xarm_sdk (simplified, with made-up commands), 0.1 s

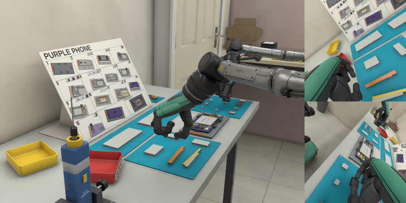R 523 -203 885, -1 0 -100, 0 100 -1, 9, tips 17 29 106, 18 62 108, 7 43 69, -10 41 61, -21 40 55. L 523 298 926, 0 0 -100, -99 -15 0, 6, tips 18 -32 106, 18 -62 108, 7 -44 74, -10 -40 66, -21 -39 60. Base. Camera 216 945 1263, 46 -83 -31, -87 -49 1
right.set_servo_cartesian([523.4, -203.1, 885.0, -179.7, -0.4, 179.9])
right.set_gripper_position(76)
right.move_thumb(17.4, 29.3, 106.1)
right.move_index(17.8, 62.3, 107.8)
right.move_middle(6.6, 43.3, 68.9)
right.move_ring(-9.6, 41.1, 61.2)
right.move_little(-21.3, 40.4, 55.2)
left.set_servo_cartesian([522.5, 298.2, 925.7, 179.9, -0.2, -81.4])
left.set_gripper_position(53)
left.move_thumb(17.6, -32.0, 106.5)
left.move_index(17.9, -62.2, 107.8)
left.move_middle(6.6, -43.7, 73.9)
left.move_ring(-9.8, -39.9, 66.1)
left.move_little(-21.5, -38.7, 59.6)
base.move(0.0, 0.0, 0.0)

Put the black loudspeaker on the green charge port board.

right.set_servo_cartesian([540.2, -147.3, 883.9, -180.1, -0.1, 178.9])
right.set_gripper_position(53)
right.move_thumb(17.2, 29.9, 105.4)
right.move_index(17.9, 59.1, 106.5)
right.move_middle(6.6, 43.3, 69.3)
right.move_ring(-9.8, 41.1, 61.4)
right.move_little(-21.0, 40.4, 55.1)
left.set_servo_cartesian([522.5, 298.1, 925.6, 179.9, -0.2, -81.4])
left.set_gripper_position(55)
left.move_thumb(17.8, -32.0, 106.6)
left.move_index(17.9, -62.3, 107.8)
left.move_middle(6.6, -43.0, 73.6)
left.move_ring(-9.8, -39.8, 66.0)
left.move_little(-21.2, -38.7, 59.7)
base.move(-0.1, 0.1, 0.0)
